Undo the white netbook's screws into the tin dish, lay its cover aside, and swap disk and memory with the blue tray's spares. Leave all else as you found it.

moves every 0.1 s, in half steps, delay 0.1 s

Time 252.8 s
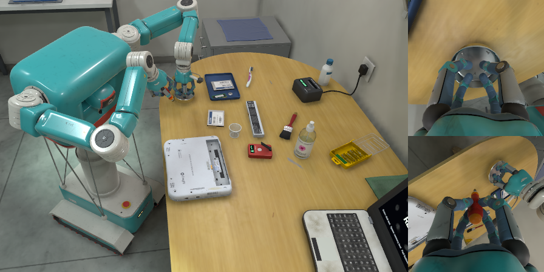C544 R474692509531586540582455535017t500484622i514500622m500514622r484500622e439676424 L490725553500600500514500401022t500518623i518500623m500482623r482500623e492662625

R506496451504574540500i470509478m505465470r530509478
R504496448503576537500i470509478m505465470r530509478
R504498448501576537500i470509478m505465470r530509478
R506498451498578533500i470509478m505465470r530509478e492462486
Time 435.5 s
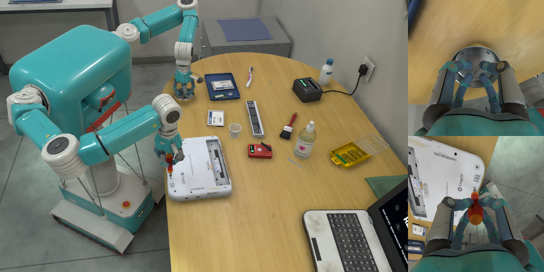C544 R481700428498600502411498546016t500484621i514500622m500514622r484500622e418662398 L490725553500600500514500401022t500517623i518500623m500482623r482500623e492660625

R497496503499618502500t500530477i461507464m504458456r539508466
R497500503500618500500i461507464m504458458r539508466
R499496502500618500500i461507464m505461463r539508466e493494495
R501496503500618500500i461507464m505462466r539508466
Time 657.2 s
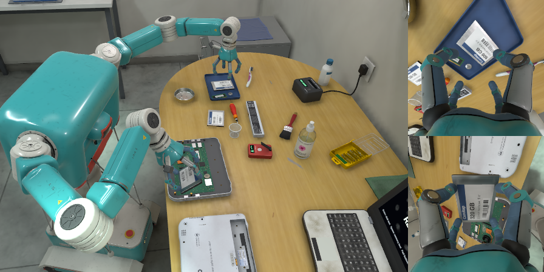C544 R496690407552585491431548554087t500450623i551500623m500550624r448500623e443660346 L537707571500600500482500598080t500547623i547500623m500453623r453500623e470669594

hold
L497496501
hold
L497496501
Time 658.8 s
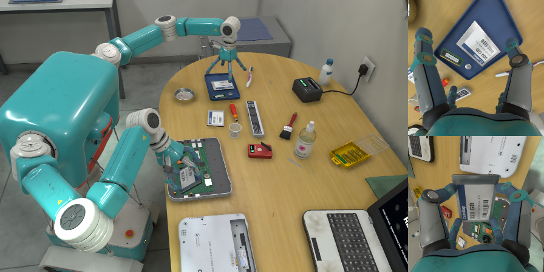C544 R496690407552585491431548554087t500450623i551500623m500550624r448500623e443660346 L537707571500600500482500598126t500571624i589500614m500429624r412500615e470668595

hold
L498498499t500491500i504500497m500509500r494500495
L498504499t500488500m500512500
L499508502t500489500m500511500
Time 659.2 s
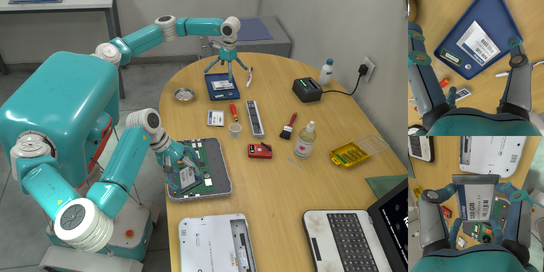C544 R496690407552585491431548554087t500450623i551500623m500550624r448500623e443660346 L537707571500600500482500598126t500571624i596500609m500430623r406500611e470668595

L499508502t500492499m500510499
L499506502t500493500m500511500
L497506501t500494500m500511500
L499508502t500494500m500510500
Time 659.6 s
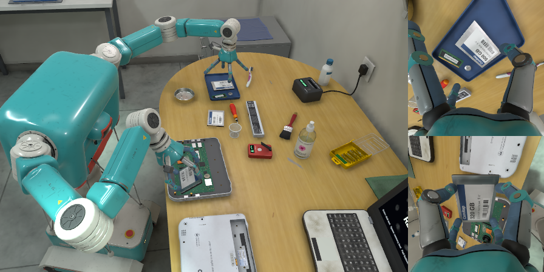C544 R496690407552585491431548554087t500450623i551500623m500550624r448500623e443660346 L537709571500600500482500598100t500557623i597500608m500444623r404500608e470669595

L499508502t500494500m500505500
L499508502t500493500m500504500
L497508501t500503500
L497508501t500499500i498500502m500511499r501500501
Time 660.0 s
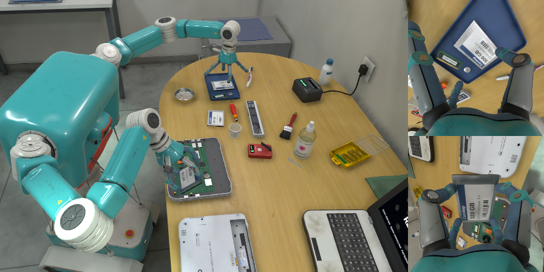C544 R496690407552585491431548554087t500450623i551500623m500550624r448500623e443660346 L538712571500600500482500598084t500550623i597500608m500453623r404500608e470670595

L499506502t500498500i499500500m500501500r501500500
L499506502t500495500
L499508502t500496500
L499508502t500497500i503500497r497500497
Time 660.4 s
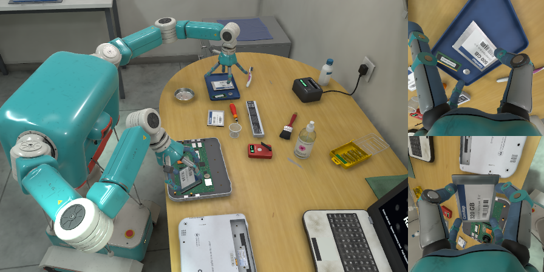C544 R496690407552585491431548554087t500450623i551500623m500550624r448500623e443660346 L538714571500600500482500598078t500548623i594500610m500457623r406500610e470671595

L499508502i503500497r497500497
L497508501
L497508501i503500497
L499504502
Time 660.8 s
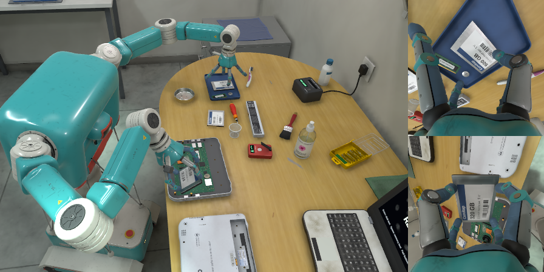C544 R496690407552585491431548554087t500450623i551500623m500550624r448500623e443660346 L538716572500600500482500598077t500545623i593500611m500455623r407500612e470672595

hold
hold
hold
L487510506
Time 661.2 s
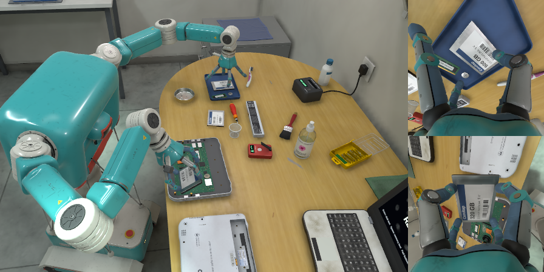C544 R496690407552585491431548554087t500450623i551500623m500550624r448500623e443660346 L538717572500600500482500598077t500545623i593500612m500455623r408500612e469672595

L478522513
L478526518
L485524511
L490522505
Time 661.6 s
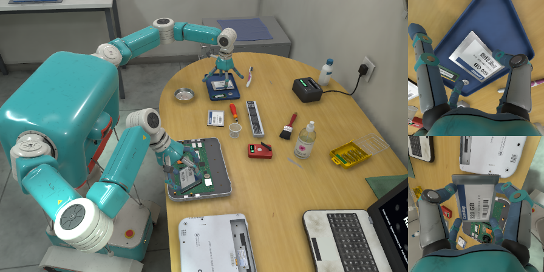C544 R496690407552585491431548554087t500450623i551500623m500550624r448500623e443660346 L535722574500600500482500598077t500545623i593500612m500455623r408500612e466673598

L493518502
L497514501
L500514500
hold
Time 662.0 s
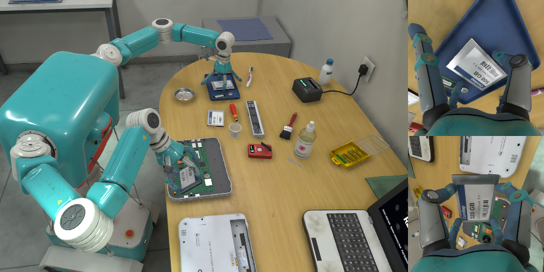C544 R496690407552585491431548554087t500450623i551500623m500550624r448500623e443660346 L533726575500600500482500598077t500545623i593500612m500455623r408500612e465675599

hold
hold
L497500501t500495500m500505500
hold
Lt500495500
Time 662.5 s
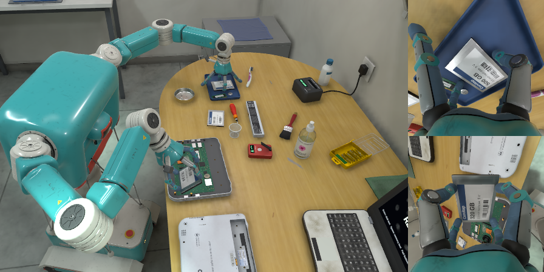C544 R496690407552585491431548554087t500450623i551500623m500550624r448500623e443660346 L534727575500600499482501598076t500544623i593500612m500455623r408500612e465675599

Lt500495500m500505500
Lt500495499m500505500
Lt500495499
Li503500497m500506499
Lt500490498i501500499m500516497r498500499
Lt500484496i498500501m500525494r501500501
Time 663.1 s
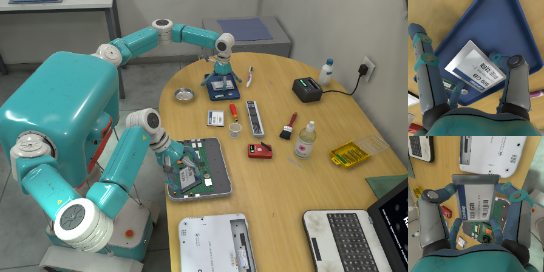C544 R496690407552585491431548554087t500450623i551500623m500550624r448500623e443660346 L533727575500600499482501598067t500539623i593500612m500458623r408500612e465675600

Lt500483496i496500503m500525494r504500503
Lt500482495i496500503m500526493r506500504
Li497500502r506500504
Lr506500504
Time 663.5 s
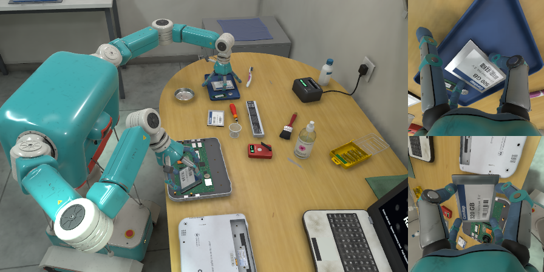C544 R496690407552585491431548554087t500450623i551500623m500550624r448500623e443660346 L533727575500600500482500598064t500538623i586500616m500460622r411500614e465675600

Lr506500504
hold
Li502500499r504500502
hold
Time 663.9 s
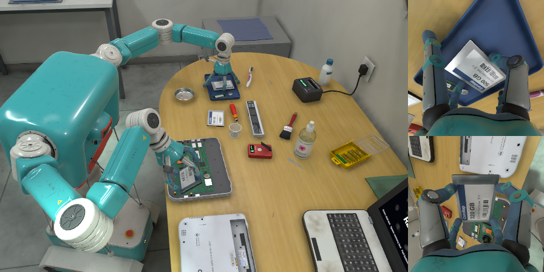C544 R496690407552585491431548554087t500450623i551500623m500550624r448500623e443660346 L533727575500600500482500598064t500538623i583500619m500460622r418500619e465675600

L499496502
L499492502r503500501
L498486499
L498480499t500484496m500524494r504500502
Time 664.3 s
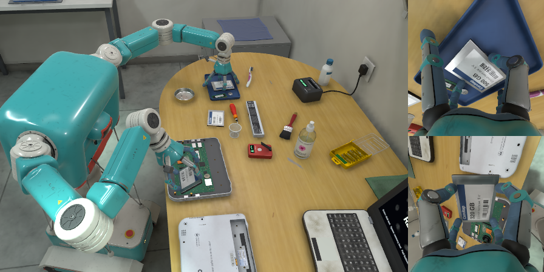C544 R496690407552585491431548554087t500450623i551500623m500550624r448500623e443660346 L534727575500600500482500598064t500537623i584500618m500460623r421500620e465675599

L498478499m500518495r502500501
L499470502t500487496i501500499m500519494r501500500
L499466502t500485496m500520494
L500464500t500485495m500521493
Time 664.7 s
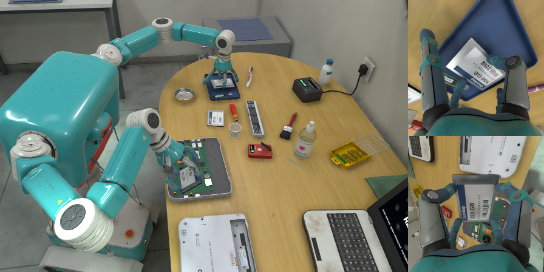C544 R496690407552585491431548554087t500450623i551500623m500550624r448500623e443660346 L533723575500600500482500598055t500534622i584500618m500465622r424500622e465673599

L498472499i498500501
L497484501i496500502r500500501
hold
Li496500502r501500501
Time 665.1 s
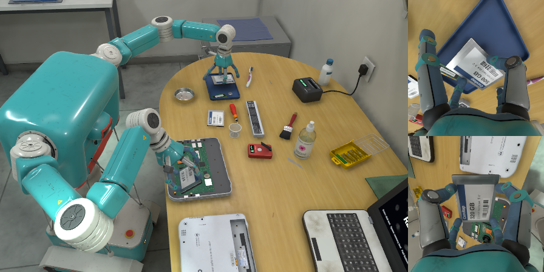C544 R496690407552585491431548554087t500450623i551500623m500550624r448500623e443660346 L533718575500600500482500598055t500533623i583500618m500465622r424500621e465671599

Li496500502
L498496499
Li496500502
L499496497
hold
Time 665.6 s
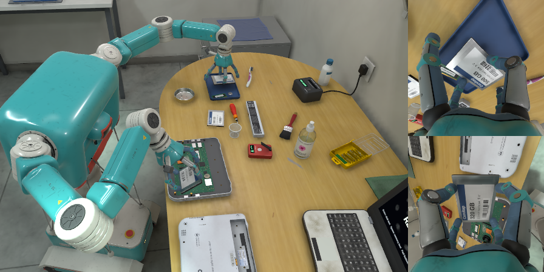C544 R496690407552585491431548554087t500450623i551500623m500550624r448500623e443660346 L534717575500600500482500598055t500533623i577500621m500465622r425500622e465671599

hold
hold
R498498493 L497486501
R502498484 L499472497500502500500
R505498470 L496454483501510498500
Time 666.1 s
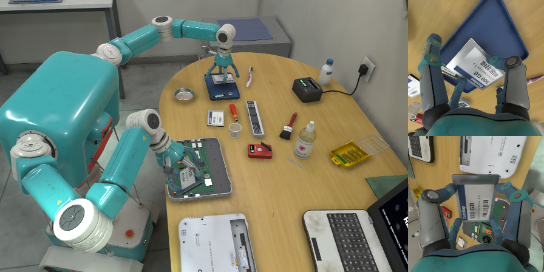C544 R497690406552585491431548554087t500450623i551500623m500550624r448500623e442660346 L534716575500600500482500598055t500533623i576500622m500465622r425500622e466671599

R507500458 L493444467501522496500
R508500445 L490444452504544491500
R510500440 L486452439506566485500
R511500438 L485466437508574479500
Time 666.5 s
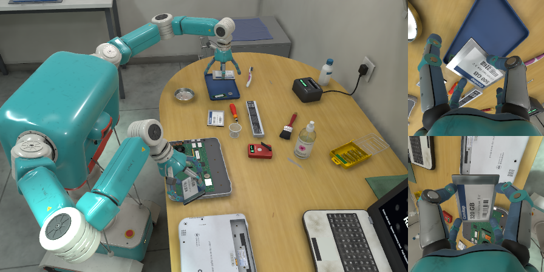C544 R499691396552585491431548554087t500450623i551500623m500550624r448500623e437661341 L533706566505600501507498600055t500533623i576500622m500465622r425500622e467668598

R510500440 L485476437510570474500
R510500440 L483486436512568473500
R510500440 L484492434515568471500
R510500440 L484496434515566471500
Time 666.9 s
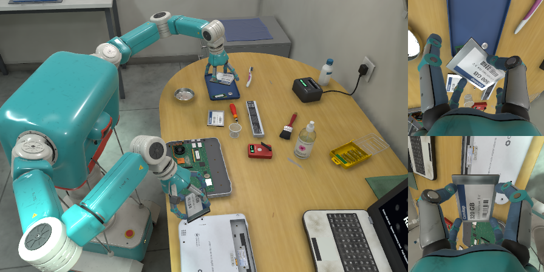C544 R502692383552585491431548554087t500450623i551500623m500550624r448500623e428661335 L530702552525597503554483582055t500533623i576500622m500465622r425500622e465666599

R512500440 L482496429517568472500e503498499
R510500444 L481496425519568477500e509500493
R508498452 L482498418522572481500e523504479
R504498465 L479498413525576486500
